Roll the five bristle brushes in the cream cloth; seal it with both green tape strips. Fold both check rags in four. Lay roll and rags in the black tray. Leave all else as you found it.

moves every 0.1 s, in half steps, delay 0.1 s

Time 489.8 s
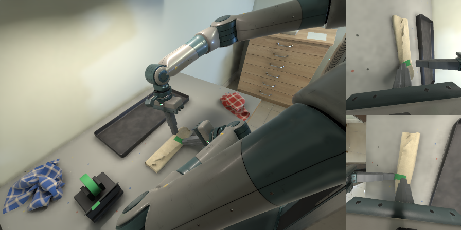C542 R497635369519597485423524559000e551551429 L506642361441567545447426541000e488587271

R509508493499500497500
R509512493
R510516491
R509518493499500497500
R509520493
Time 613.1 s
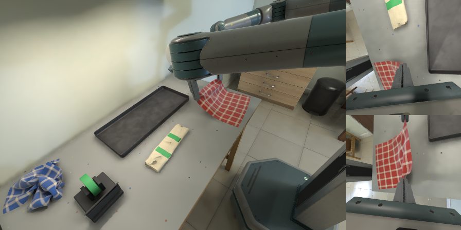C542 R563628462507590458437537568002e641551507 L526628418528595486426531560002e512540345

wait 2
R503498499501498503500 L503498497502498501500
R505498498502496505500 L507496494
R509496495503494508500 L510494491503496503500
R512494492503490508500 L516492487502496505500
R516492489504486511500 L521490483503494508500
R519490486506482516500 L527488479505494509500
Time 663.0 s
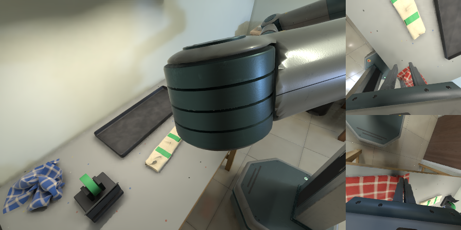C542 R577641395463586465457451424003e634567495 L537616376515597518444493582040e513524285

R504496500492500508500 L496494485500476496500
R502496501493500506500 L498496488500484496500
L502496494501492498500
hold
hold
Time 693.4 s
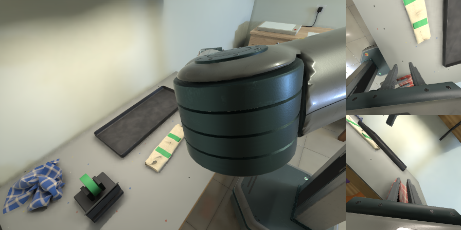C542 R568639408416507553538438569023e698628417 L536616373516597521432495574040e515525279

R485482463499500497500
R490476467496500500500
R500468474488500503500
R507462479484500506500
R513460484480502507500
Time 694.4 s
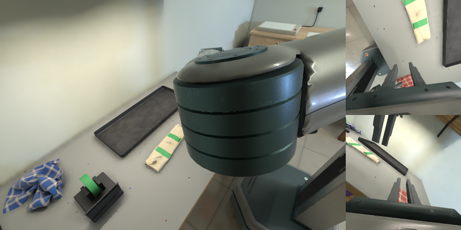C542 R569626398416513552542455579020e699627405 L536616373516597521432495574040e515525279

R507488499
hold
hold
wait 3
R509496508495500502500 L508498506498498499505
R519494521489500504505e514500523 L517500512497496501507
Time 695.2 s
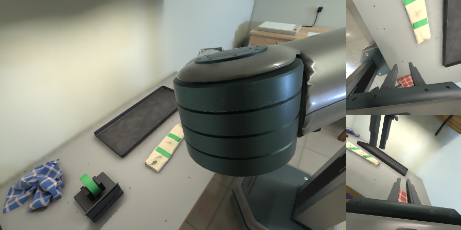C542 R570625397416514553543458580020e700627404 L536616373516597521432495574040e515525279

R536492544480500511500 L529504523495494502500
R550490561472502514500 L540506534494492504505
R558488573466502518500 L546508544492490503500
R560486578461502520500 L548510545491490505505
R557486579461502520500 L548512545491490505500e479508589
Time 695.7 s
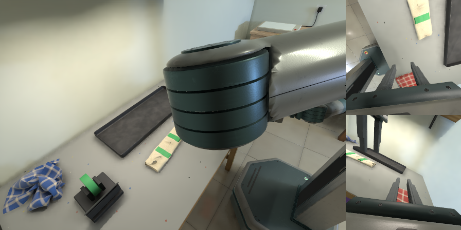C542 R577623407415516551546474585025e708626412 L541617379514597518429497570052e512526289

R557488579461502520500 L550514546493490506505e482506592
R554488576462502518500 L549514547494490504500e486512592
R553490575462502518504 L549514547494492504505e490514594
R549490573461502520500 L547516547492492503500
R547492573459502519500 L547516547491492505504
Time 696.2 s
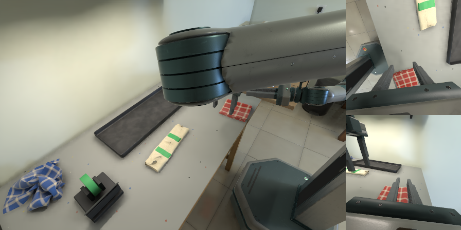C542 R588621424413519546548507587025e723621428 L551620389509599513424499565067e508528308

R543494571460500518500 L547518547493492506500
R540494569460500518500 L547518547494494504504
R538494569460500518500e552450577 L548520545494494504500
R537494566460500518500e551448574 L546522544494494504504
R535494565461500516500 L546524544493492506500
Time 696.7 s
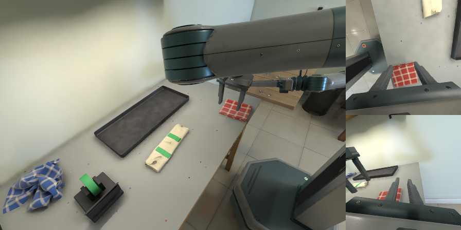C542 R597620440411521540545540580029e736612444 L561625399506600507421500561075e508533330

R536496563461500516500 L545528543494492504500
R535494561459500515500 L544532541494494504500
R533494560459500515500 L541536537496494505500
R532494557460498513500 L536544533496496505500
R530496557460498511500 L531550529496496505500
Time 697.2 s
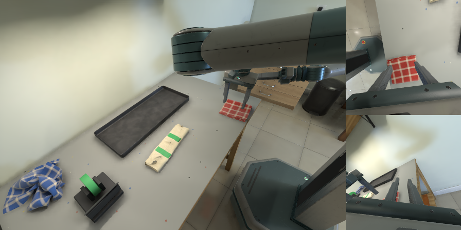C542 R604619454408522532539568563029e747599458 L570631409502600502418501557079e512539349

R530496552460498511500 L524556521497496503500
R527494549461498509500 L518556514
R522496535468498508500 L510546507e514528517
R514496523478500506500 L506532502
R506498511
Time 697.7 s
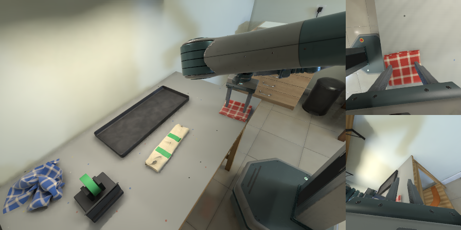C542 R610618466406524523532586540029e755586467 L575643414500600499416501554079e517548358

L501506498
R501498498500500500500
R501498498
hold
hold
hold
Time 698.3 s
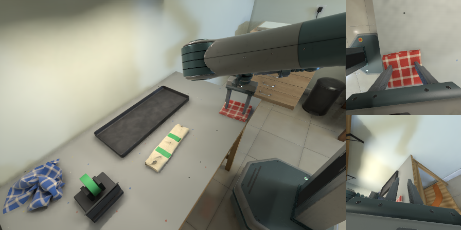C542 R611618467406524523531588536029e756585467 L575645414500600500416500554079e518549358

R500498496 L500498496
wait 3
L499500497
hold
L499502497
L499504497
hold
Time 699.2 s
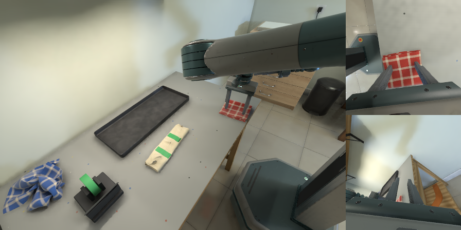C542 R611618467406524523531588536029e756585467 L575645414500600500416500554079e518549358

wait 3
L501500498
hold
hold
L501500498
L502500496
L502502496
L502504496
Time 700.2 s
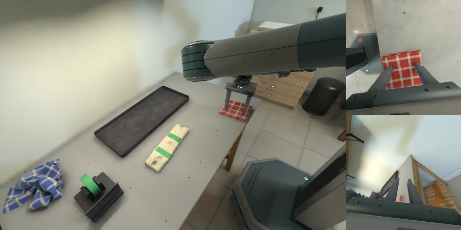C542 R611618467406524523531588536029e756585467 L575646414500600500416500554079e518550358

L501504498499500502500
L501502498
hold
hold
hold
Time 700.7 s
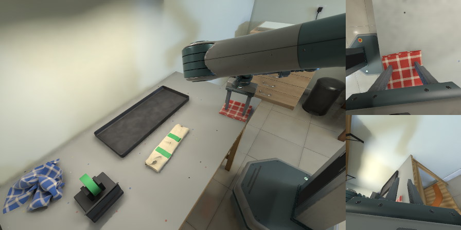C542 R611618467406524523531588536029e756585467 L575647414500600499416500554079e518550359

hold
hold
hold
L499502497
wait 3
L500500496
L498500495502504501500
L495500491502510501500
L490500489502516501500
L485500485502522501500
L484500482500526500500
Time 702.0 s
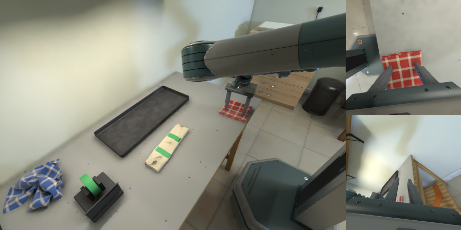C542 R611618467406524523531588536029e756585467 L575647413500600500419500558079e518550357

L482502481500526500500
L484500482500526500500
L484500482502526501500
L484500482501528503500
L484500482501528503500
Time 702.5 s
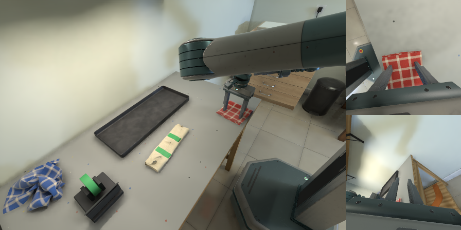C542 R611618467406524523531588536029e756585467 L571647410501600500431500573079e516547354

L484500482499528502500
L484502482500526500500
L484502482500526500500
L484500482502526501500
L484500482502528501500
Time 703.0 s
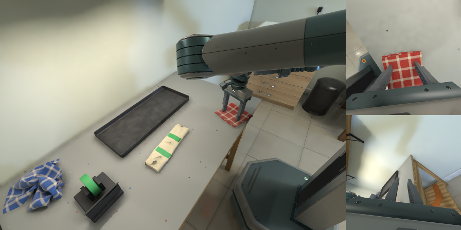C542 R611618467406524523531588536029e756585467 L568647406500600500447500585079e514544351

L484500482502528501500
L486502483500526500500
L487502486500522500500
L490500489502516501500
L493500491502510501500
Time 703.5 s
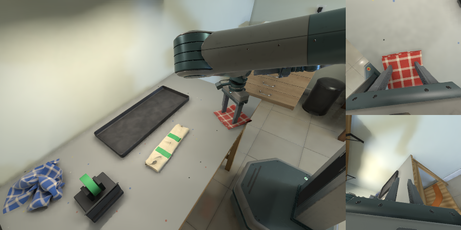C542 R611618467406524523531588536029e756585467 L565647403501600500465500594079e512541348

hold
hold
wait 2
L498502495499504502500
L495500491499510502500
L491500485500518500500
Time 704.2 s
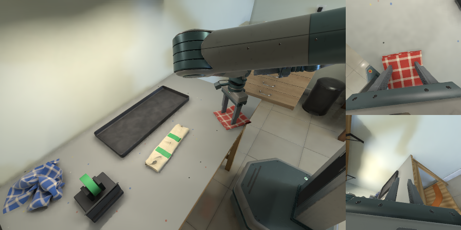C542 R611618467406524523531588536029e756585467 L564647402500600500470500595079e512540347

L487500479502524501500
L485500474502530501500
L484500471502532501500
L482500471500534500500
L482500471500534500500
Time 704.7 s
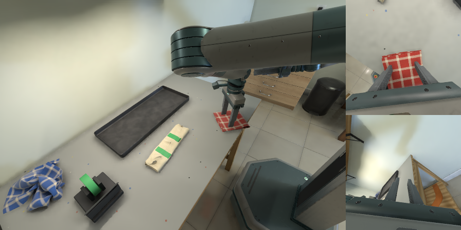C542 R611618467406524523531588536029e756585467 L561647398500600500487500599079e511538344

L482500471499534502500
L482500471499534502500
L482500471500534500500
L483500469500534500500
L482500466500534500500
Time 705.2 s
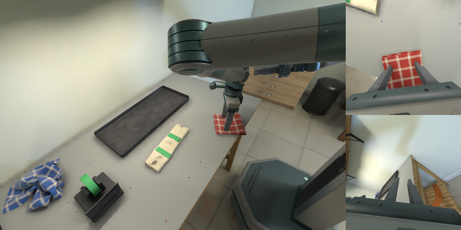C542 R611618467406524523531588536029e756585467 L557647392500600500513500599079e509534340

L483500464500534500500
L482500462500534500500
L482500460500534500500
L481500457502534501500
L481500453500532500500
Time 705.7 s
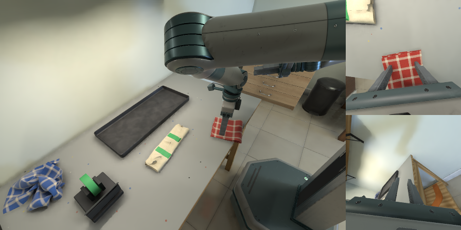C542 R611618467406524523531588536029e756585467 L554647384500600500538501593079e508530334

L482500451500528500500
L482500451500524500500
L484500452500520500500
L487502453500516500500
L490502463500512500500
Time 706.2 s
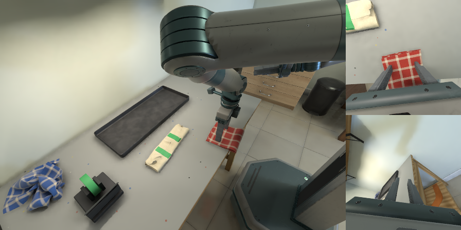C542 R611618467406524523531588536029e756585467 L550647374499600500556500583079e507526325

L494500473
L498500484
hold
hold
hold
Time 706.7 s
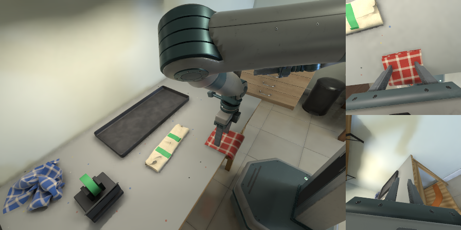C542 R611618467406524523531588536029e756585467 L549647369499600500561501579079e507525320

L501488498500498500497e500504485
L498472499501494498490e502508464
L494448499503482499490e502506434
L485430500504472500500e506506415
L481428498506462501500e510506417
L477434499506458501497e511506424
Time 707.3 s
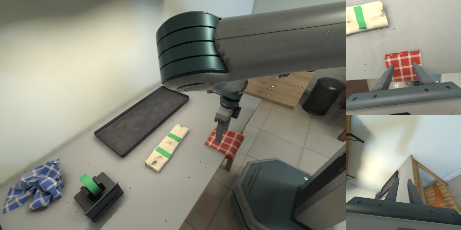C542 R611618467406524523531588536029e756585467 L547640369500600501554500584067e507526310

L474444500506456502500e508498440
L473450502506456502497
L473454502506456502500
L474458500506456502500
L471460501506456502500
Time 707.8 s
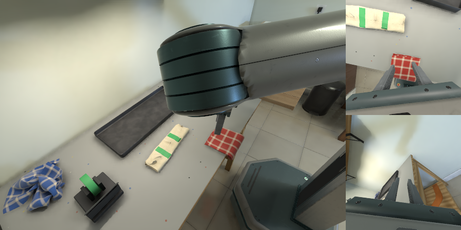C542 R611618467406524523531588536029e756585467 L542627369497600504524496597061e510525297

L472464499506456502496
L470466500506456501500
L470470500506456501500
L470472500508456501500
L470474498507456503496
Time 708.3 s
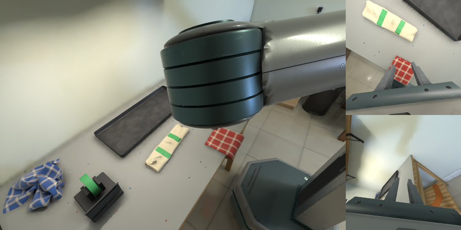C542 R611618467406524523531588536029e756585467 L535620369494600508491492599057e511523290

L468474497507456503500
L468474499508456501500
L466476498508456501500
L466478498508456501497e505492478
L467480497508458501500e507490483
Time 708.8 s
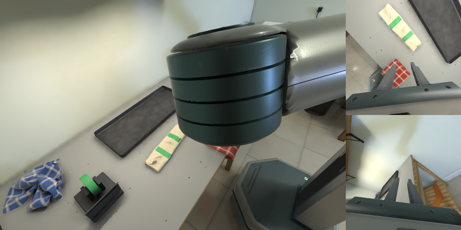C542 R611618467406524523531588536029e756585467 L528614369490599511459486590053e513522284

L467480497508458501500
L466480498508458501500
L466480498508456501497
L464480498510456502507
L464480498510456502500
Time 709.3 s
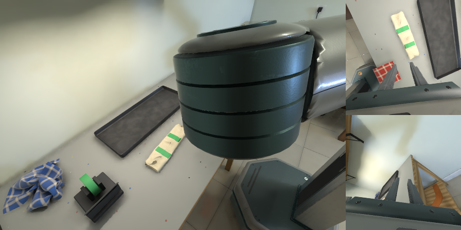C542 R611618467406524523531588536029e756585467 L520610369486598513433481571047e515520280

L465482496510456502500
L464482498508458501497
L464484498508458501507
L464484498508456501500
L464484498510456502500
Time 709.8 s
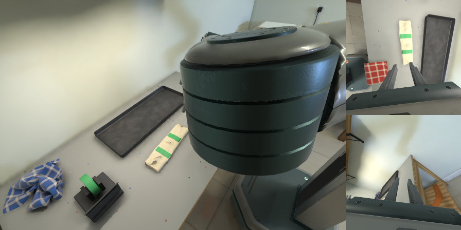C542 R611618467406524523531588536029e756585467 L512607368480597514414476544044e516520277

L463484495510456502497
L463484495510458502500e503494499
L462484497510456502497
L464484498510456502500
L464484498508456501500
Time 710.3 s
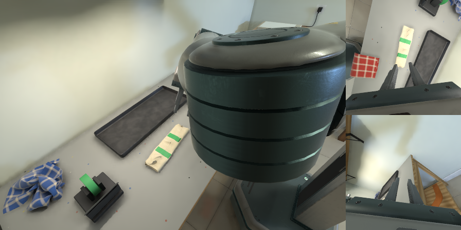C542 R611618467406524523531588536029e756585467 L504604367475596513404473512040e517520276

L464484498508458501500
L462484497508458501497
L464486498510458502500
L467486497510460502500
L473490497508468501500
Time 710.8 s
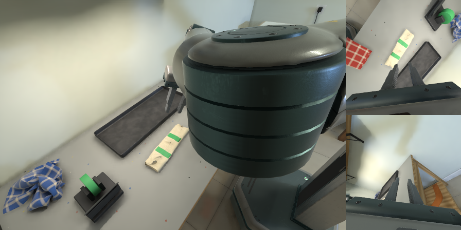C542 R611618467406524523531588536029e756585467 L495601367470595510406473478037e516520277

L482492497504478502500
L492496499502488501500
L498496499
hold
hold
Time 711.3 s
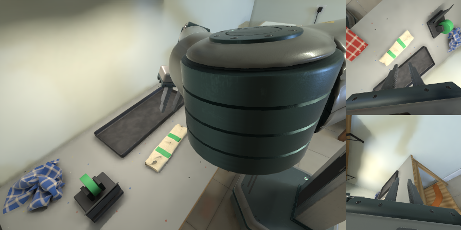C542 R611618467406524523531588536029e756585467 L491600366468594508411473462037e516520277

hold
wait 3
B500502498
B499510493
L503498499 B498521485
B498533477
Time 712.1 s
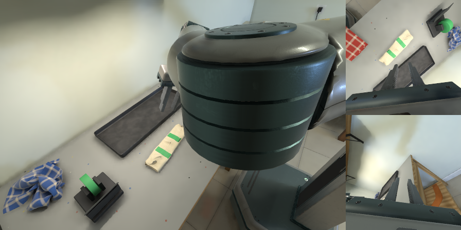C542 R611618466406524524531588535029e756585465 L490599367468594509411473464037e515520277

B497543470
B497552463
B497559458
B497564454
B497568451
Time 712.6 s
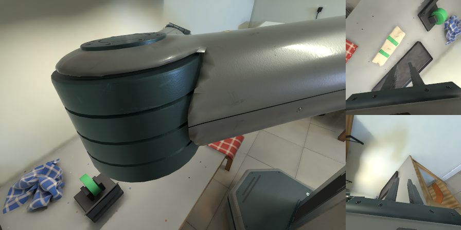C542 R610618451409524535535588531029e754585435 L478599368469594513407473475037e493520276

B497570449
B497570450
B496568451
B497564454
B497558458
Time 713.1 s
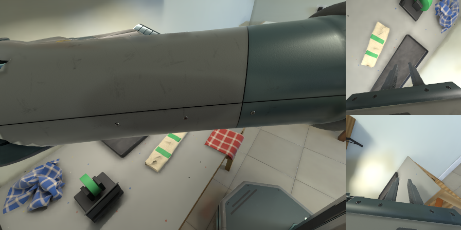C542 R606618431417524551541588525029e745585390 L461600373472594518404473492037e460520280

L504498502 B497550464
B497541471
B498531478
B499519486
B499508493
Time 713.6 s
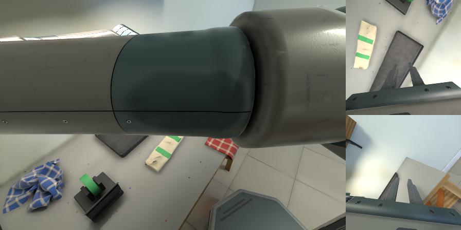C542 R601618419423524560543588520029e734585360 L451600377474594521404473502037e438520286

hold
hold
hold
hold
hold
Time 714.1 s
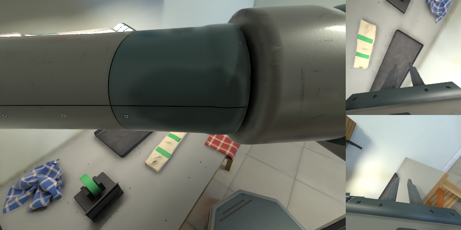C542 R602618419424524560543588520029e734585358 L451599378474594521404473503037e436520287

hold
hold
hold
L490500493501496498500
L473504486501492498500
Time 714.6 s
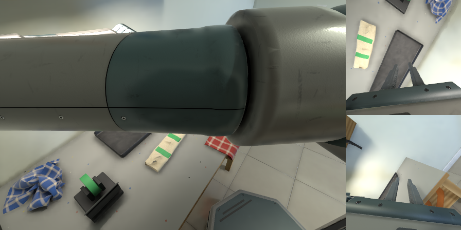C542 R601618419424524560543588520029e733585358 L451600378474594521404473503037e436520286

L445510476501484494500
L423514467501478492500
L404518461502472490500
L396520458502468490500
L395520457502466490500
